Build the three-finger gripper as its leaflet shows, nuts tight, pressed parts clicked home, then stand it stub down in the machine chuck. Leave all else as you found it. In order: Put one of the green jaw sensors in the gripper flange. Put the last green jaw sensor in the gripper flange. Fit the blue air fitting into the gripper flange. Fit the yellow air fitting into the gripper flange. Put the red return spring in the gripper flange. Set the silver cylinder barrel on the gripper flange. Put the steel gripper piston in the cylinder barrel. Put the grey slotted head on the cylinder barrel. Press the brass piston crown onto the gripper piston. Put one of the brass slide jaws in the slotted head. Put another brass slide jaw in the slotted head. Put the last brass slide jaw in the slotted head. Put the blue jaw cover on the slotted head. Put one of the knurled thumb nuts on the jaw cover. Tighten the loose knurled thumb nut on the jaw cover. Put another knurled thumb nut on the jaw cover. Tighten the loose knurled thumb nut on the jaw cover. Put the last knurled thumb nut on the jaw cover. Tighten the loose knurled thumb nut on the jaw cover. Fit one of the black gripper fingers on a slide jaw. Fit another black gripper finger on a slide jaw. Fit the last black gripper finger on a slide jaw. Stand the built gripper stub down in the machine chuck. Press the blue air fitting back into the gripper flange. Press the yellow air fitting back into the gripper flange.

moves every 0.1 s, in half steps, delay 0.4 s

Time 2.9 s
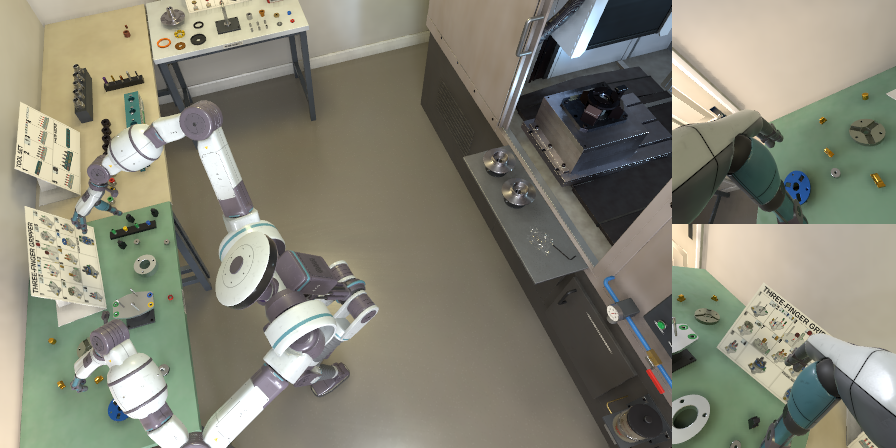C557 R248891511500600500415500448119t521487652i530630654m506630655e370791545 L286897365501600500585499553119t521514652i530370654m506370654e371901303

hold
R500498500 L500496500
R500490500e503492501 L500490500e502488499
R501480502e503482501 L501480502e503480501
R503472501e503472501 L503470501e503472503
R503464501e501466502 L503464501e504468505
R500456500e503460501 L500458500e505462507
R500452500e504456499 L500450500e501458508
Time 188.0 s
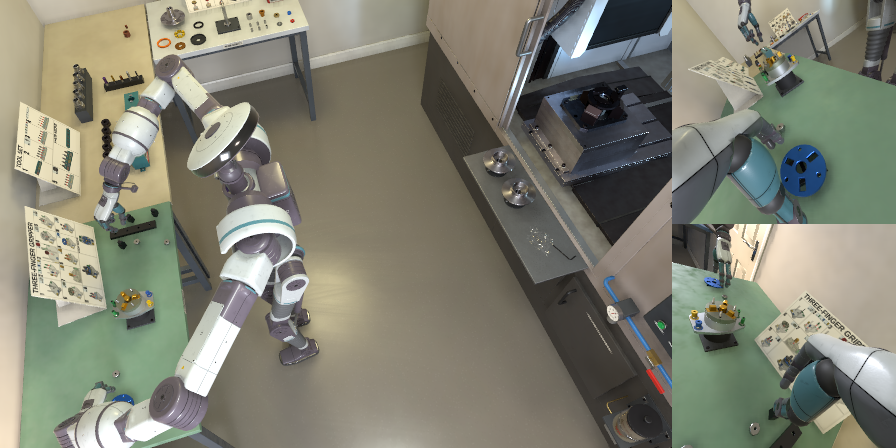C557 R261902513500600500437500423007t521538653i524577655m509554593e323818634 L280937344499600501529501404114t521509653i530375655m506374654e379828325

L517512510
L522518513497500499500
L522520513e507498495
L515522511
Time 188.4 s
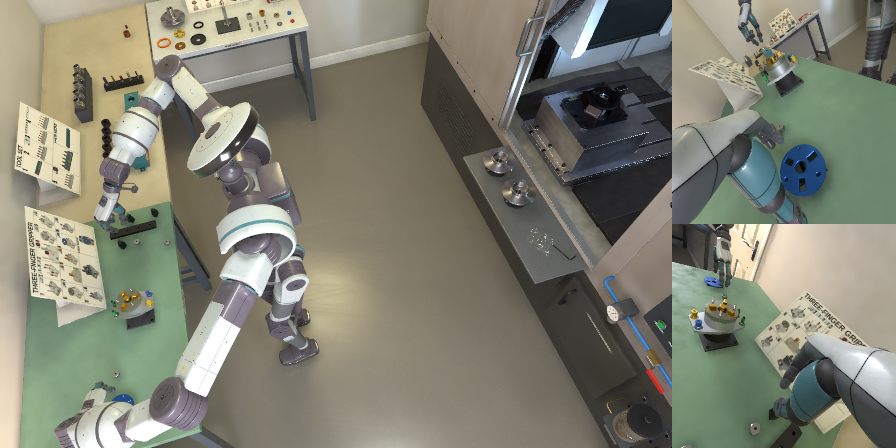C557 R261902512500600500437500423007t521538653i524577655m509554593e323818634 L280937344499600501529501404114t521509653i530375655m506374654e379828325

L509522507
L503518501
L500512500
L501508502
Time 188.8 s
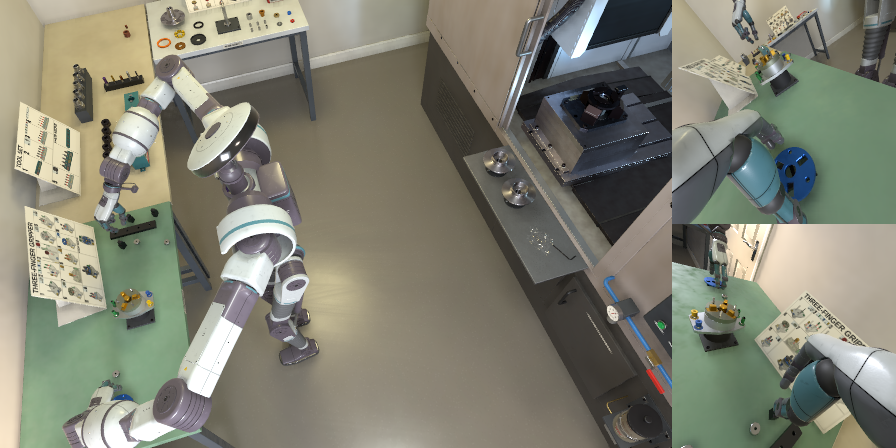C557 R261902512500600500437500423007t521538653i524577655m509554593e323818634 L285941346500600499529499404114t521509653i530375655m506374654e382828324

hold
L500500500
hold
Lt500497501m500502500
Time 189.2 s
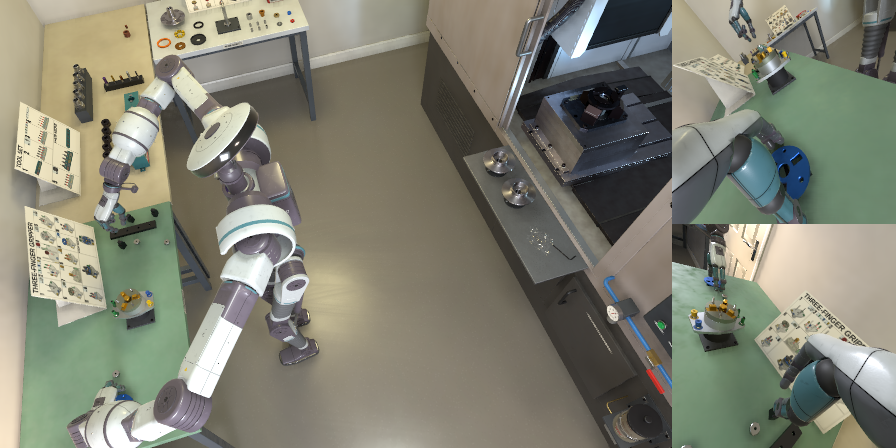C557 R261902512500600500437500423007t521538653i524577655m509554593e323818634 L285944347500600500529500404114t521509653i530375655m506374654e382830324

Lt500493500i500503499m500505500
Lt500494500m500505500
Lt500496500i500503500m500505500
Lt500496500i500505500m500505500
Lt500495500i500506500m500505500
Li500504500m500505500
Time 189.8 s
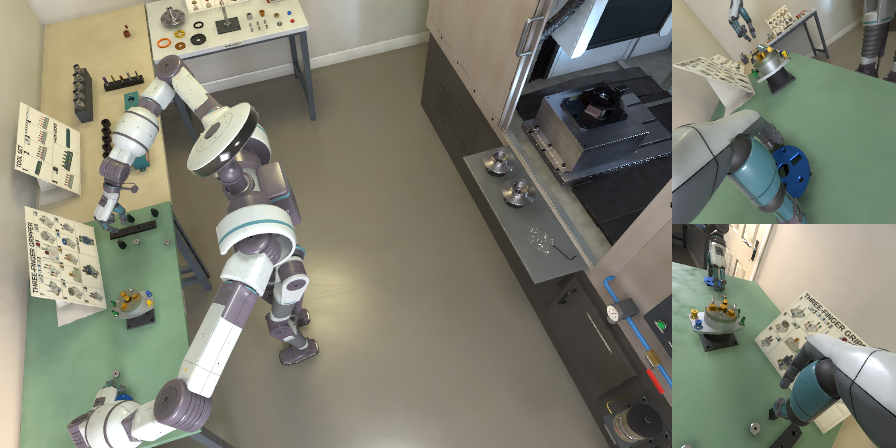C557 R261902512500600500437500423007t521538653i524577655m509554593e323818634 L285945347500600499529500404110t522506654i530376655m506376654e381830324

Lt500496500i500504500m500505500
Lt500495500i500505500m500505500
Lm500505500
Lt499500500i500505500m500505500
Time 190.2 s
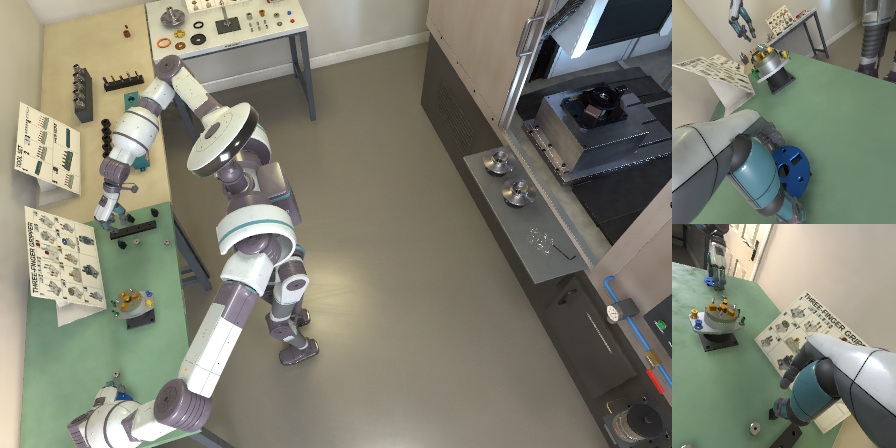C557 R261902512500600500437500423007t521538653i524577655m509554593e323818634 L285945347500600499529500404096t522500653i530383655m506383654e381830324

Lt500496500i500502500m500501500
Lt500491501i500504501m500501500
Lt501485501i500505501m500502500
Li500506501
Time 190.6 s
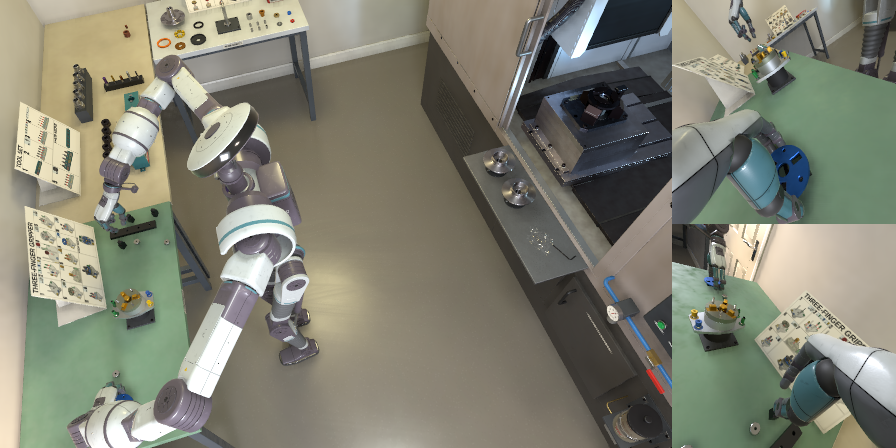C557 R261902512500600500437500423007t521538653i524577655m509554593e323818634 L285945347500600500529500404088t522496653i530387655m506388654e381830324

Lt500488500i500508500m500505500
Lt500489500
L500496500
L500490500
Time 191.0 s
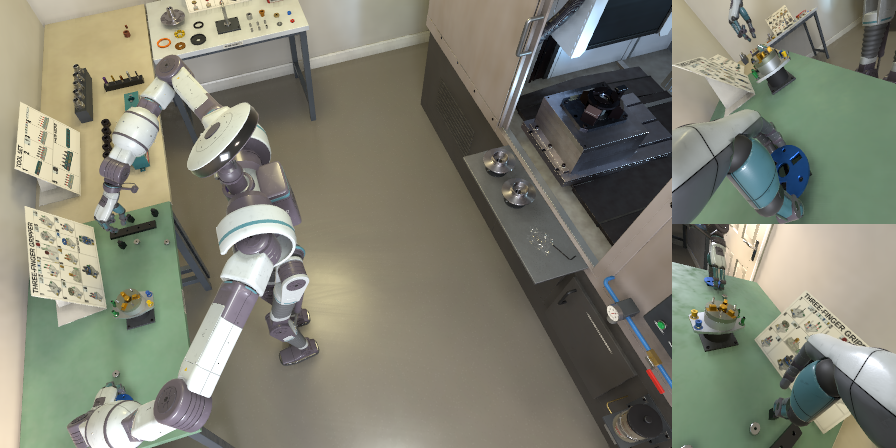C557 R261902512500600500437500423007t521538653i524577655m509554593e323818634 L285945347500600499529500404087t522495654i530388655m506388655e381830324

L501476502
L500462511
L499446539500502500500e507466495
L496440571500504500500e500460496
L494444593502506499500e497464499
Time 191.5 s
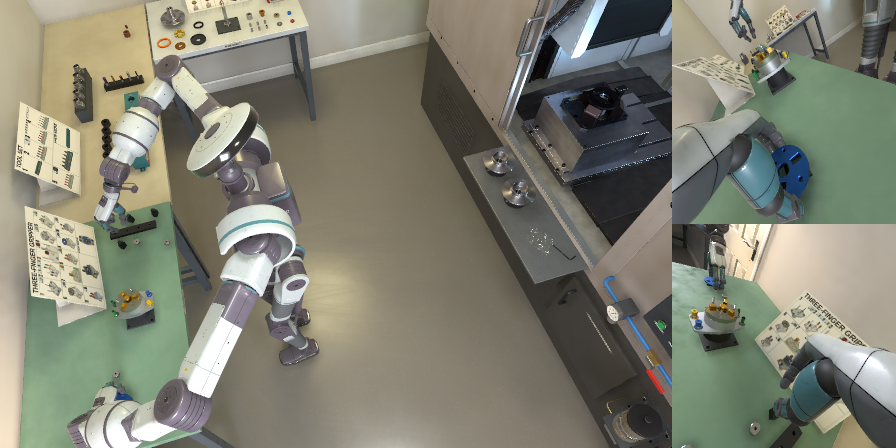C557 R261902512500600500437500423007t521538653i524577655m509554593e323818634 L285944347500600499529499404086t522495654i530388655m506389655e382829324

R501504502 L497458600e488474503
L493456602502504499500e483472505
L493456600500506500500e479472506
Re497494499 L497462600502506499500e473478509
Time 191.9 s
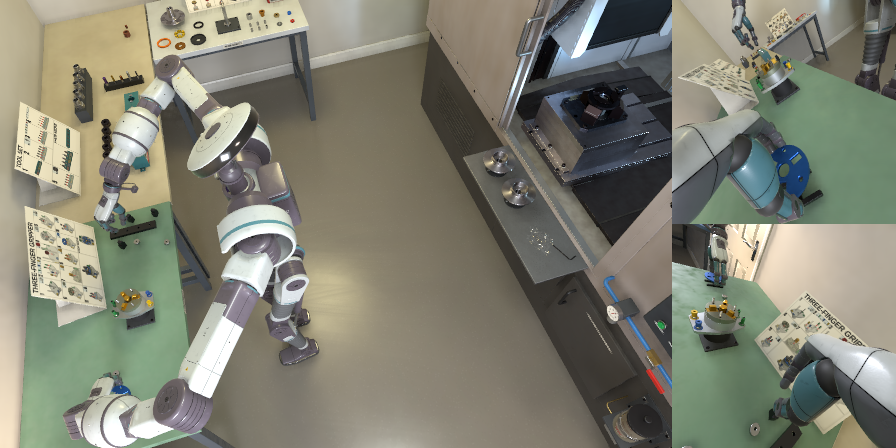C557 R261902512500600500437500423007t521538653i524577655m509554593e323818634 L285935352500600499528499404086t522495653i530389655m506389655e384823323

L495458601502506499500e470476512
L493456602502506499500e467474515
L493458602502506499500e462474518
L496460603502506499500e461474520
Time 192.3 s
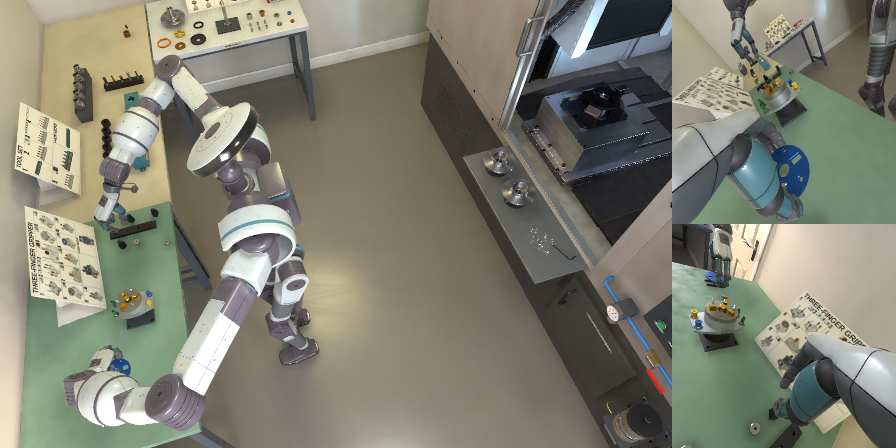C557 R261902512500600500437500423007t521538653i524577655m509554593e323818634 L284925376500600499524499403086t522495653i530389655m506389655e380817324

L495460601e458472523
L495458601501504502500e455470527
L495462601503506501500e451472528
L496464603502506499500e447474534
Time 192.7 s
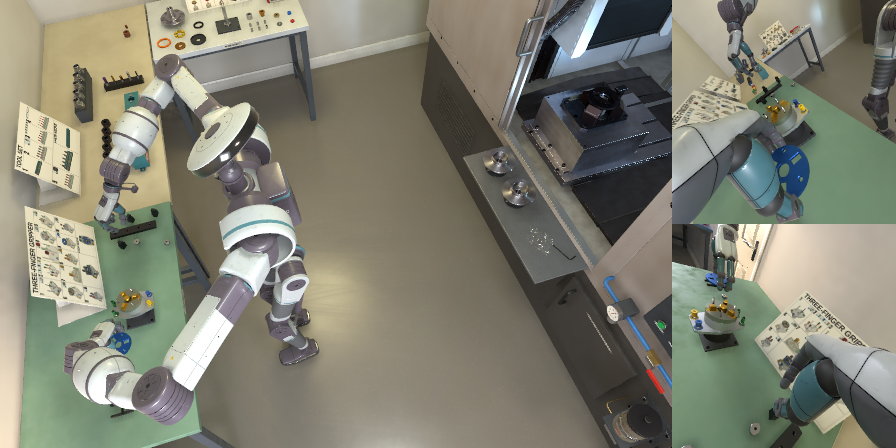C557 R261902512500600500437500423007t521538653i524577655m509554593e323817634 L283916398501600500520500402086t522495653i530389655m506389655e373811327

L495470599500506500500e446476537
L496496586e450488535
L498526565e456506531
L499534535e473516517
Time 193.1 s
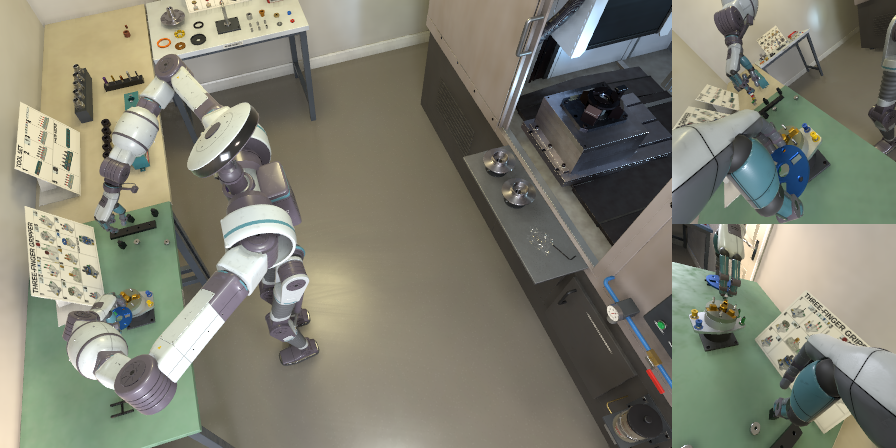C557 R261902512500600500437500423007t521538653i524577655m509554593e323817634 L282908419500600500516500401086t522495653i530389655m506389655e363805333

L498528512503500501500e488516507
L502520499
L501506497
hold
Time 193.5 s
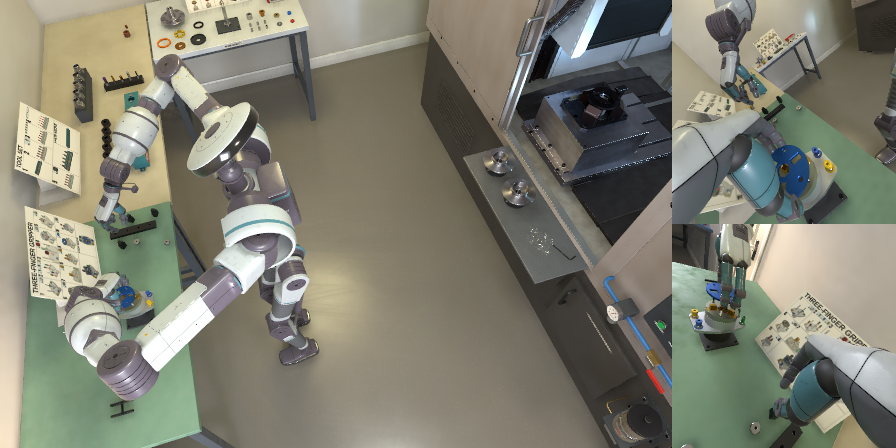C557 R261902513500600500437500423007t521538653i524577655m509554593e323817634 L281907437501600499514499401086t522495653i530389655m506389655e351802341

hold
hold
hold
L498500501498500501500
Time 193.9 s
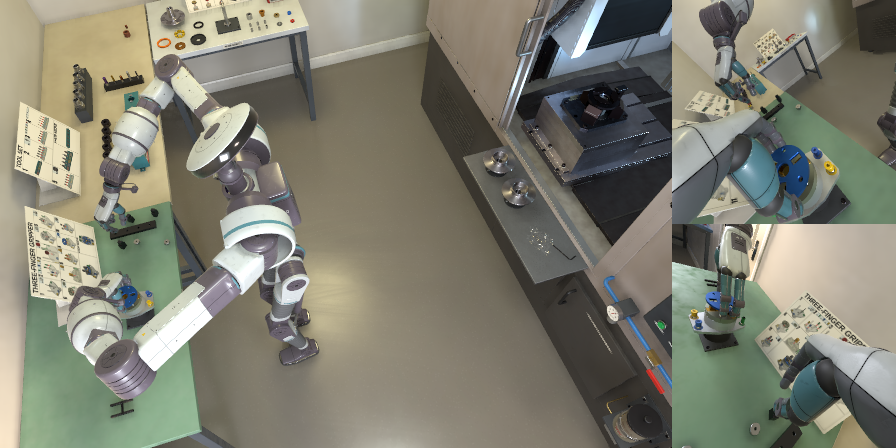C557 R261902512500600500437500423007t521538653i524577655m509554593e323817634 L280911439500600500514500401086t522495653i530389655m506389655e350804342

L500502504497500503500
L499502507495500504500
L500504504
L499506503
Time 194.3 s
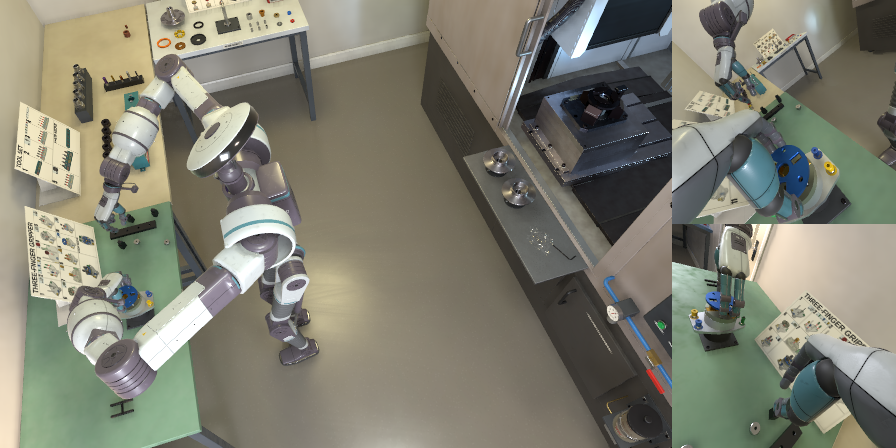C557 R261902513500600500437500423007t521538653i524577655m509554593e323817634 L280911439500600500514500401086t522495653i530389655m506389655e350804342

L500508500
L499508498
L499510498
L500514500
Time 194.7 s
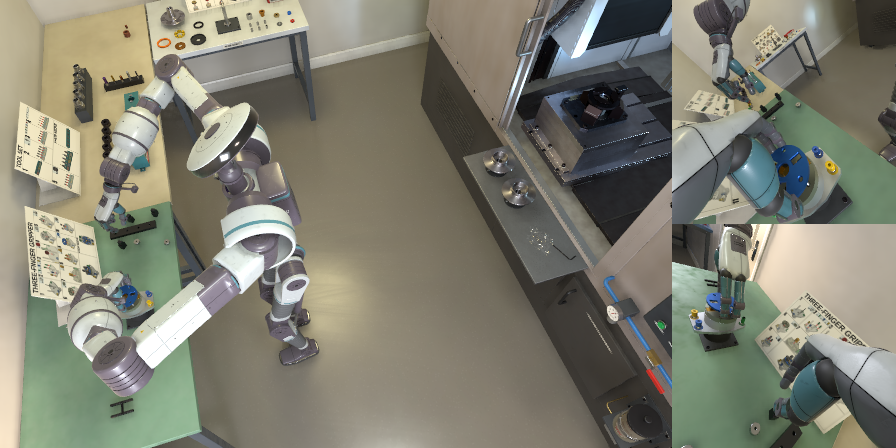C557 R261902513500600500437500423007t521538653i524577655m509554593e323817634 L280911440498600498514498401086t522495653i530389655m506389655e349802343

L501512502
L500510500
L500510500
L500510500
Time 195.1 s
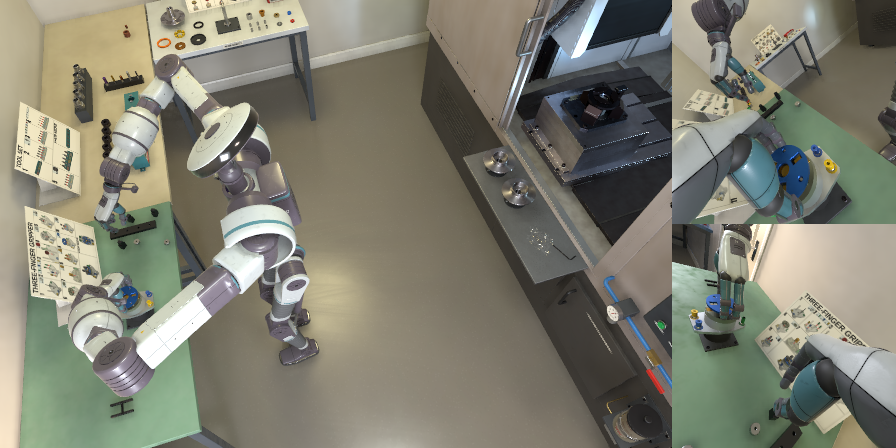C557 R261902512500600500437500423007t521538653i524577655m509554593e323817634 L280913439498600498514498401086t522495653i530389655m506389655e348804343

L500508500
L500506500
hold
L500502500
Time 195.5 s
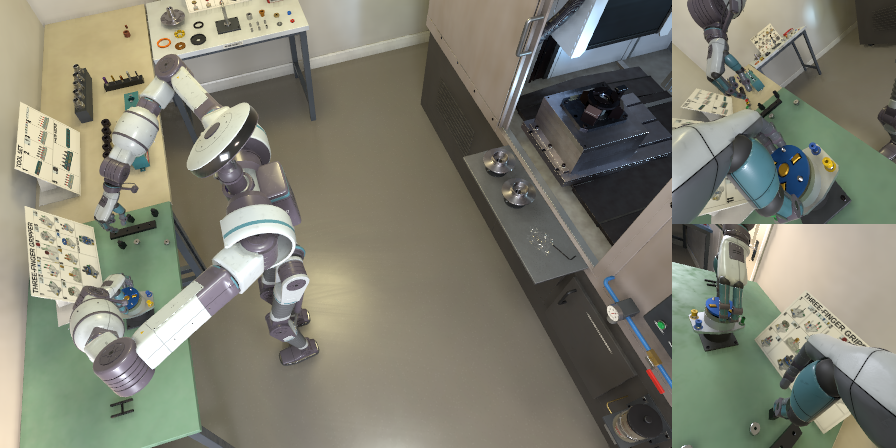C557 R261902512500600500437500423007t521538653i524577655m509554593e323817634 L280916439498600498514498401086t522495653i530389655m506389655e348805343

hold
hold
R498516505t500497500i499503500 Lt501492500i499504500m500502499
R494536513500502500500t500494500i499506500 Lt500498500i500501500m500501500
R490558523500504500500t500491500i498509500 Lt500501500i500499500m500499500
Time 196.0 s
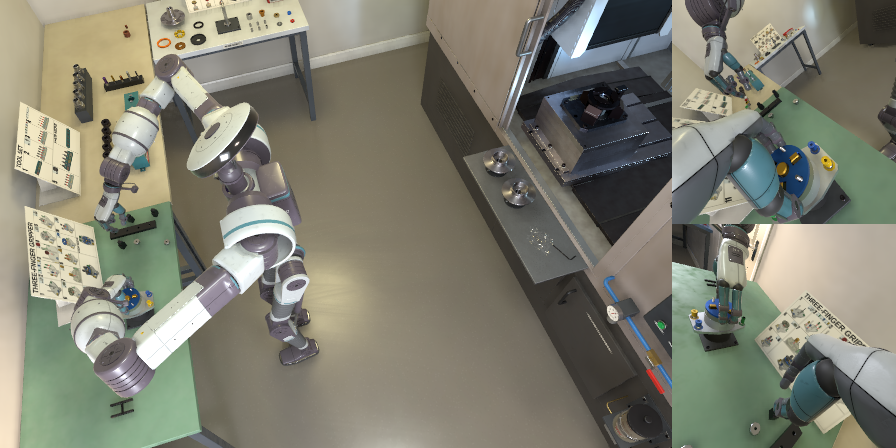C557 R261902512500600500437500423007t521538653i524577655m509554593e323817634 L280917439498600498514498401086t522495653i530389655m506389655e348806343

R486570529501506502500t500491500i499509500 L498498501e499490503
R487578531501506502500 L500480500t500501500i500499500m500499500e503480501
R489578530 L500454496t500501500i500499500m500499500e512470493
R491570527500504500500 L507432475500498500500t500503500i500496500m500496500e534464478
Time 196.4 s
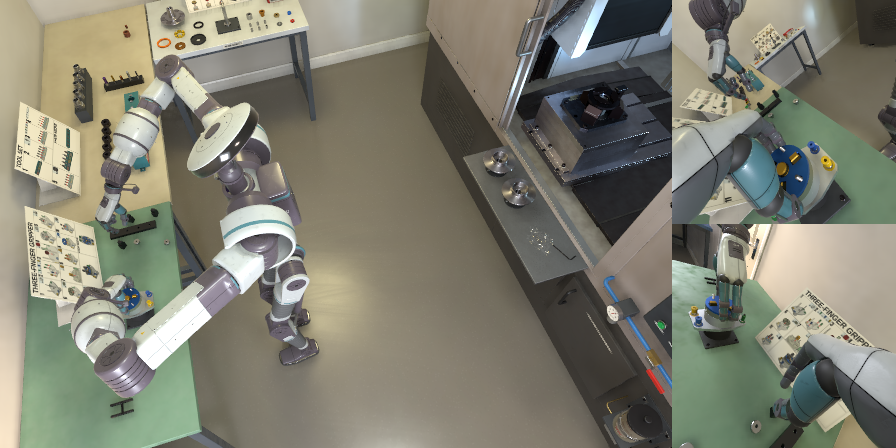C557 R260905514501600500436500423011t521536653i523580655m509555593e323818634 L280917439498600498514498401087t522496653i530388655m506389654e348807343

R492560523500504500500 L516424453t500507500i500493500m500492500e555464465
R493540514499504503500 L524438426500496500500t500508500i500492500m500491500e574474453
R497528510 L533468409501492497500e582492448
R500516504 L534494398501490497500e587508448
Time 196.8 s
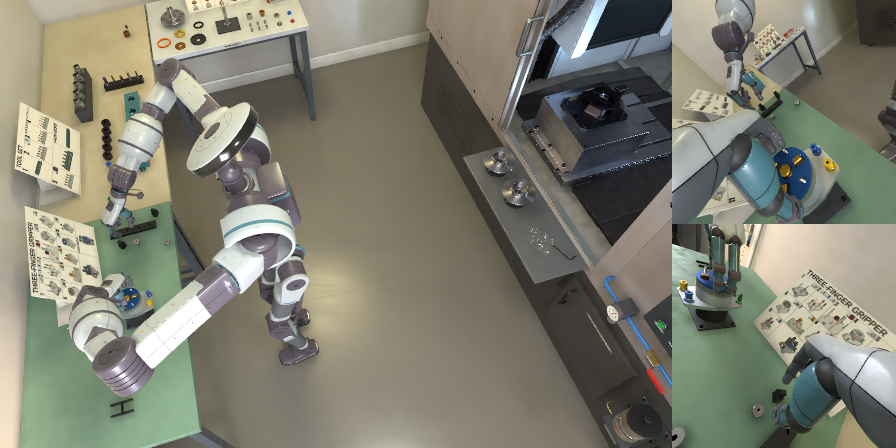C557 R258921520500600500434500425024t521527653i522589655m509555593e323822634 L280913439498600498514498401090t522497653i530387655m506388655e349803343

L532498397502490499500e588512452
L532500397501490497500e589512458
L534506398501490497500e583516465
L532502397499490498500e586518468
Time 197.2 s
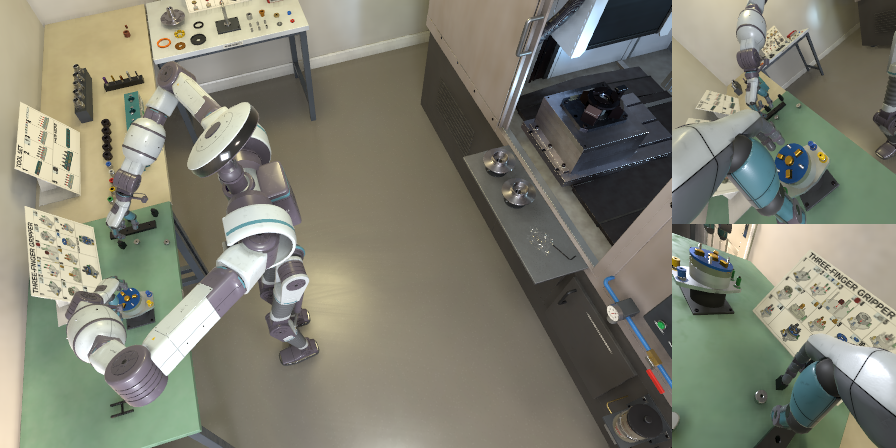C557 R256931524500600500432500427024t521527653i522589655m509555593e322825633 L285901425498600498518498402107t521506653i530378655m506378655e363798334

L534504396499490498500e589536469
L534504396499490498500
L533504399499490498500
L527502412499492498500
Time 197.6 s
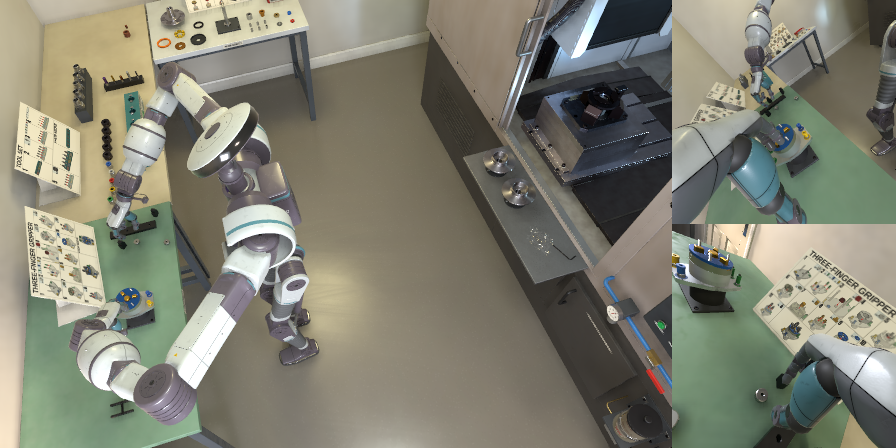C557 R256931524500600500432499427024t521527653i522589655m509555593e323825633 L292901404499600500525500403108t521506653i530378655m506378655e382801324

L524502426499494498500e550506491
L517502446500494500500e535502495
L509500464
L503500481
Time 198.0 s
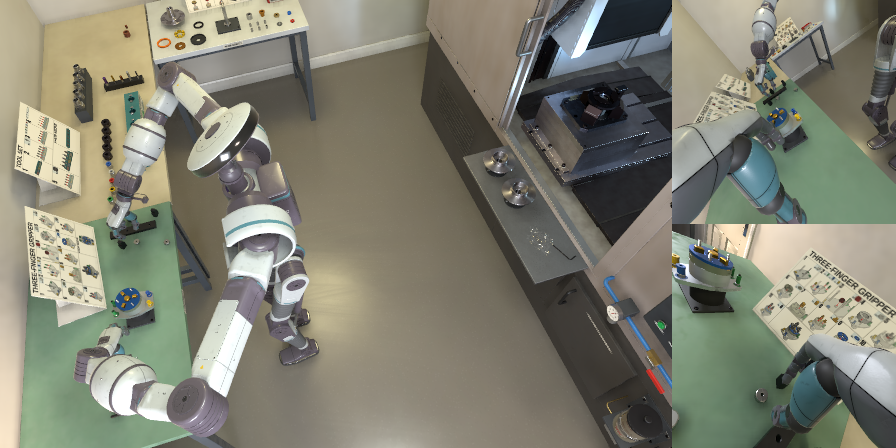C557 R256931523500600500432500427024t521527653i522589655m509555593e323825633 L299901382499600500532500405108t521506653i530378655m506378655e401807318

L502500495499500498500
hold
hold
hold
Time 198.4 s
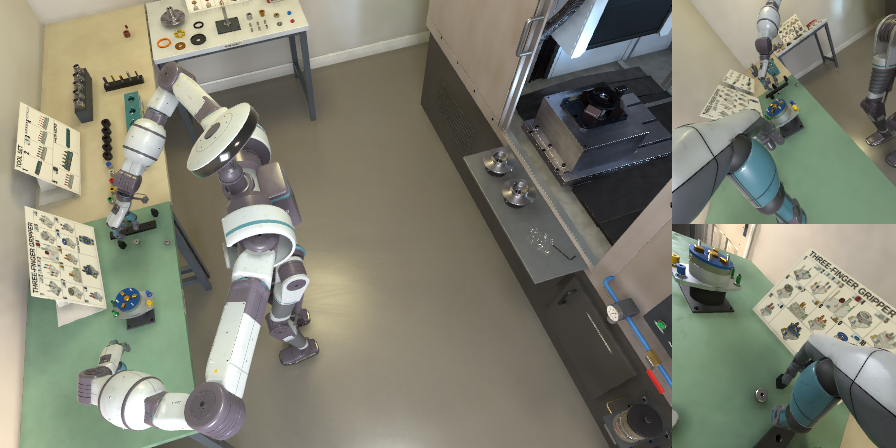C557 R256931524499600500432499427024t521527653i522589655m509555593e323825633 L303902369499600500535501406108t522506653i530378655m506378655e410809316

hold
R506512493
R512524487
R516534481501502497500
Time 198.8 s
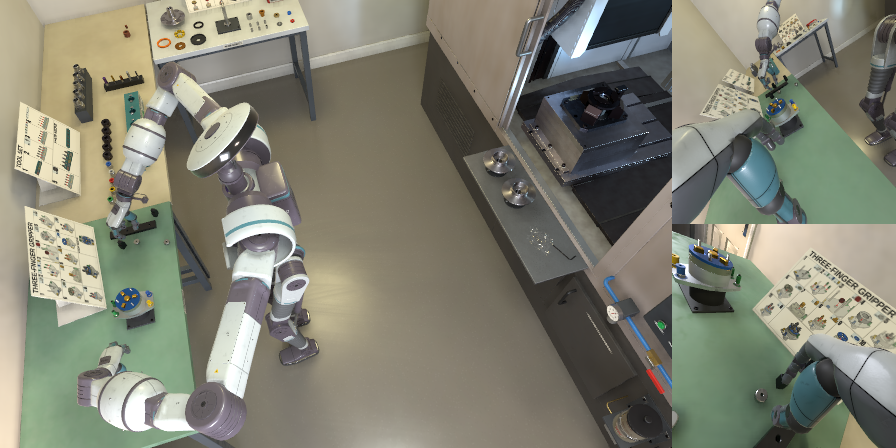C557 R256931524500600500432500427024t521527653i522589655m509555593e322825633 L303902369500600500535500406108t522506653i530378655m506378655e410809316

R514536481
R512536487
R508532493
R503524497 L500500500
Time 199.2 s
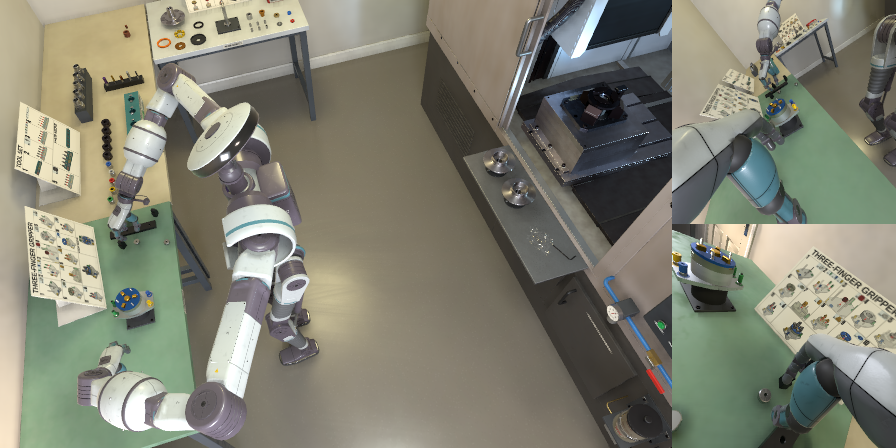C557 R257934522500600500432500427024t521527653i522589655m509555593e322827632 L304902369500600500535500406108t522506653i530378655m506378655e410809317

R502516499
R500508500
hold
hold
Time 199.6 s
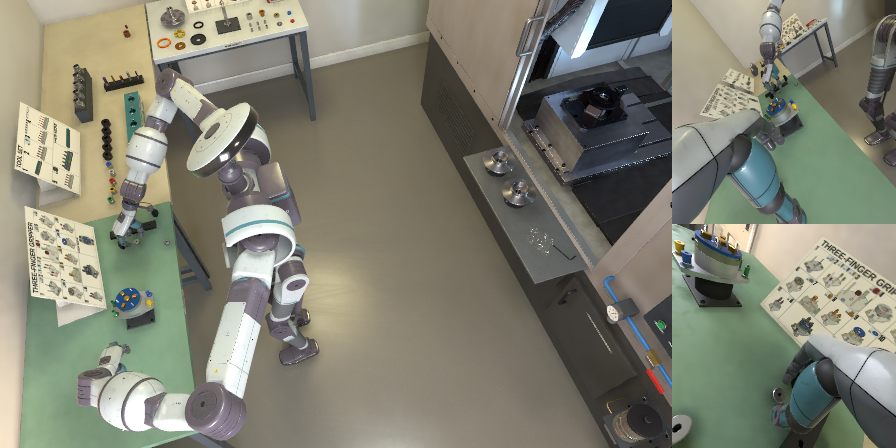C557 R260941519501600500431501428024t521527653i522589655m509555593e319831629 L303902369500600500535500406108t521506653i530378655m506378655e410809316

hold
Rt500505500i500497500
Rt500506500i500495500
Rt500506500
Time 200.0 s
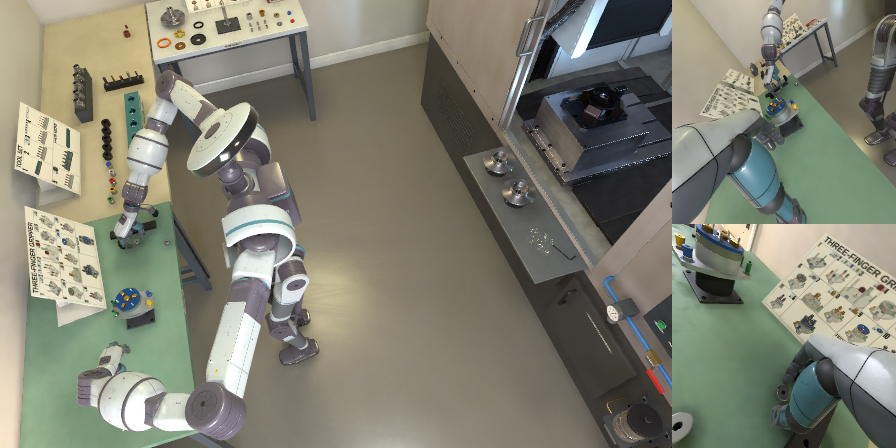C557 R260943519501600500431501428024t521527653i522589655m509555593e319832629 L303902369500600500535500406108t521506653i530378655m506378655e410809317

Rt500505500i500495500
Rt500504500i500495500
Rt500504500i500495500
Rt500504500i500495500
Rt500504500i501495500
Rt500501500i500499500
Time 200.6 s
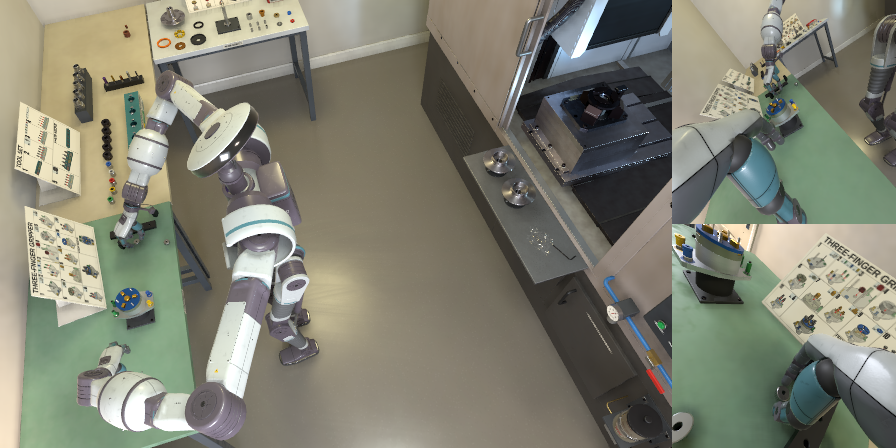C557 R260943519501600500431501428015t521534653i523584655m509555593e319832629 L303902369500600500535500406108t522506653i530378655m506378655e410809317

Rt501504499i501496499m500500498
Rt501507498i501493498m500499496
hold
R500498500t501508498i501492498m500500496
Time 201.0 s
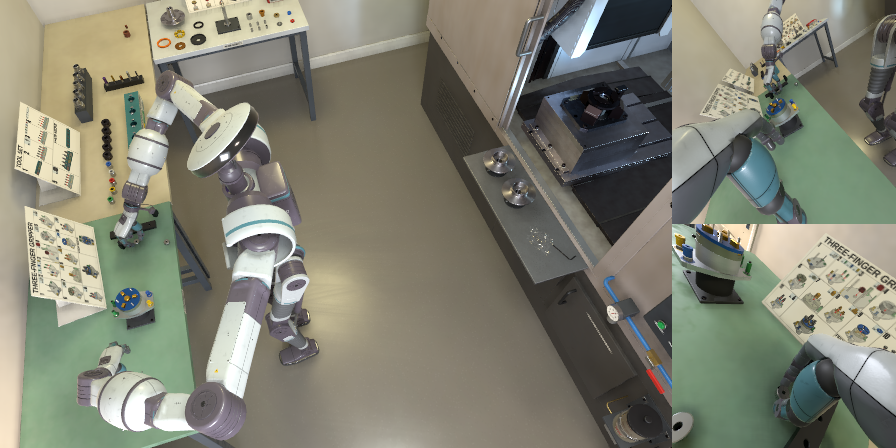C557 R260943519501600500431501428010t521537654i523579655m509555593e319832629 L303902369500600500535500406108t522506653i530378655m506378655e410809317

R500494500m500500496
R502484495m500500496
R504472488m500500496
R511458468e489486494
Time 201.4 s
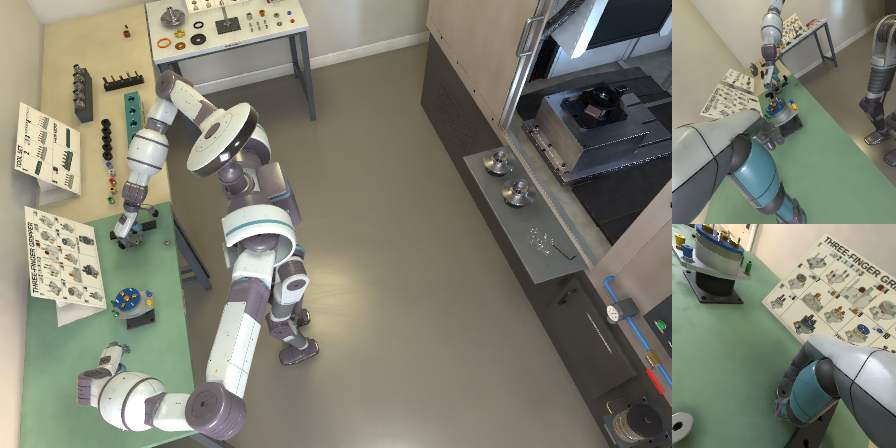C557 R260943519501600500431501428008t521538653i524578655m509554590e319832629 L303902369500600500535500406108t522506653i530378655m506378655e410809316

R518448439m500500496e475490482
R524446415e464498469
R527448407m500500496e458502461
R529452406500498500500e454504456
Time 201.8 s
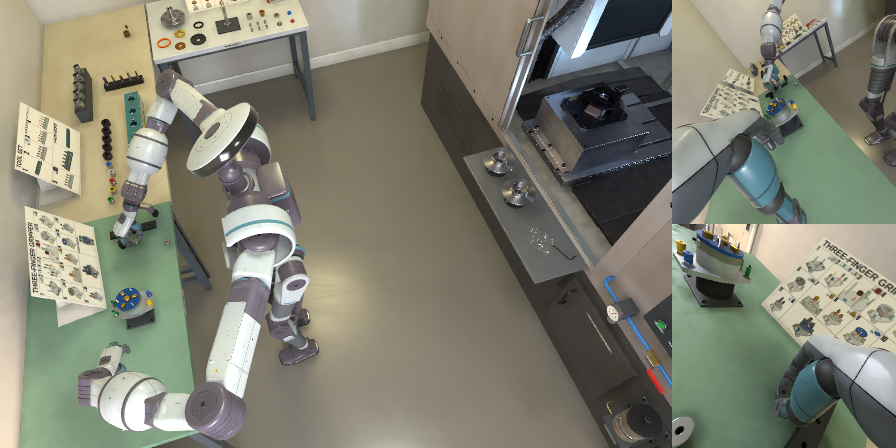C557 R260940518501600500431500428008t521538653i524578655m509554585e319831629 L303902369500600500535500406108t522506653i530378655m506378655e410809316

R530452408m500501498e452504450
R528450409e451502447
R526446408e450500440
R530450408500498500500e448500435
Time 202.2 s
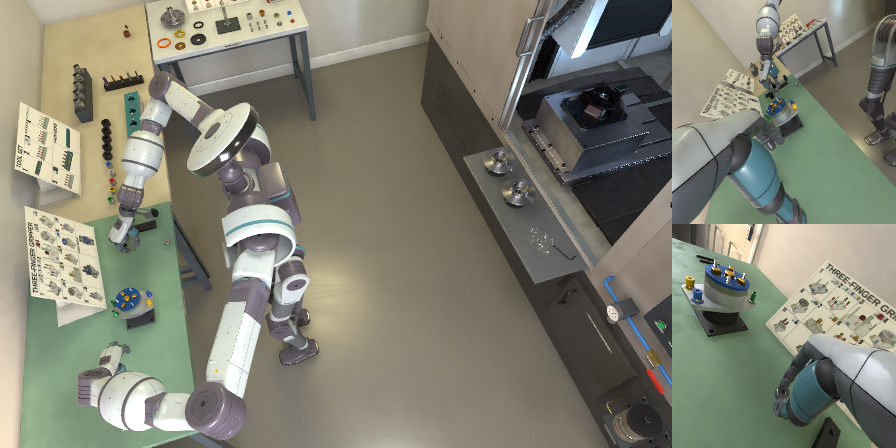C557 R265929503500600500431500428008t521538653i524578655m509554581e312830624 L303901369500600500535500406108t521506653i530378655m506378655e410809317

R530452408e448498430
R527452407e448496424
R527448407e448492419
R530452408e451492416
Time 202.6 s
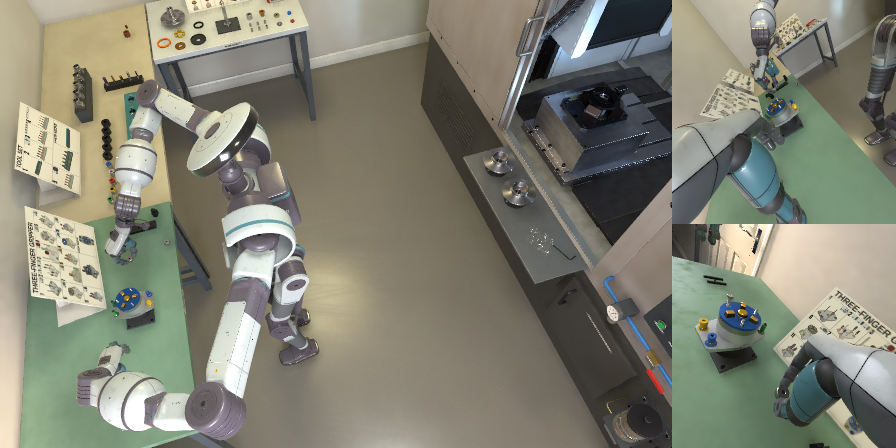C557 R271919483500600500431500427008t521538653i524578655m509555579e302831613 L303901369500600500535500406108t521506653i530378655m506378655e410809317

R530450408500498500500e454490413
R529450406e456488408
R531462406e459492402
R526488414e468504409
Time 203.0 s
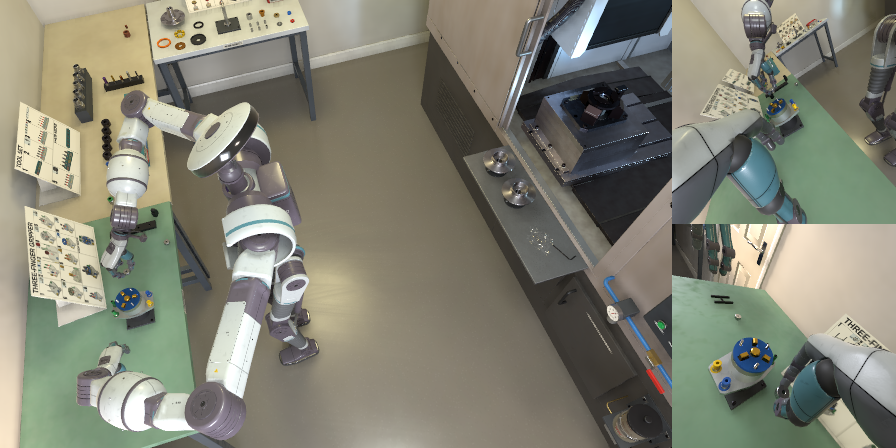C557 R277908464500600500432500427008t521538653i524578655m509555579e291830597 L303902369500600500535500406108t521506653i530378655m506378655e410809317

R519518434e481520430
R513542462e492530458
R506542487
R500526500
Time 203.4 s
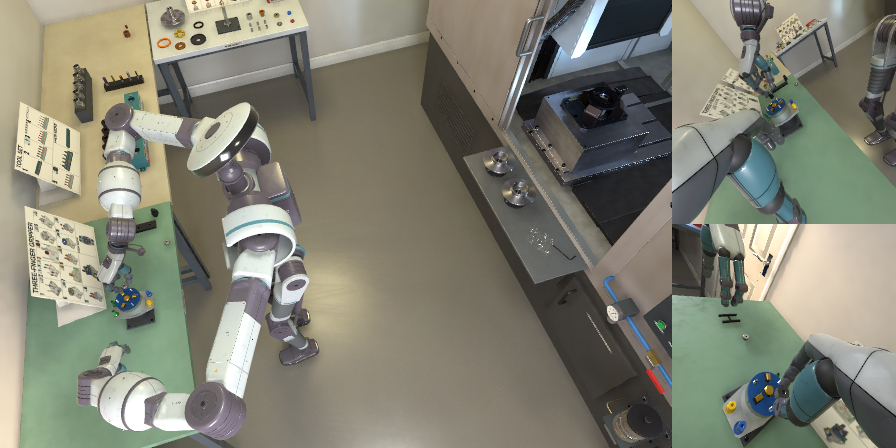C557 R283899444500600500433500426008t521538653i524578655m509555579e281828577 L304902369500600500535500406108t522506653i530378655m506378655e410809317

hold
hold
hold
hold
